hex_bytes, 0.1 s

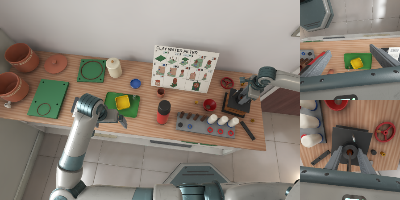R 547 1017 454, 0 100 0, 32 0 95, 49. L -184 858 244, 8 100 1, -100 8 5, 128. Base. Camera 1827, 0 92 40, 100 0 0

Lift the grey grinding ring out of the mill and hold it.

800800800800800800B297CF7F28218197FC828000800800800
